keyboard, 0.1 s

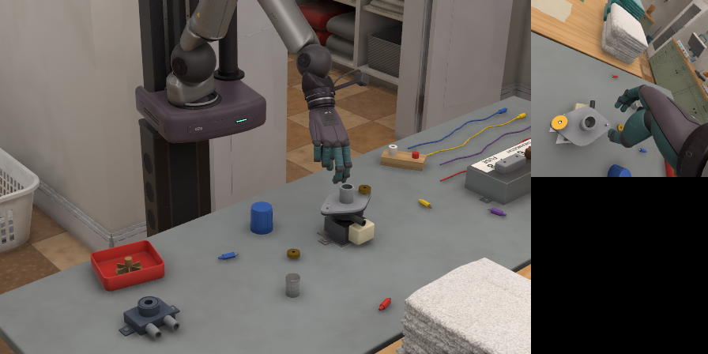R 149 845 1690, 0 100 0, 27 0 -96, 44, tips 15 18 124, 24 76 125, 6 76 125, -10 40 65, -22 40 58. Base. Camera 1014, 0 45 89, 100 0 0

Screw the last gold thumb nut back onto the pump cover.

> a16 f4 s13 q3
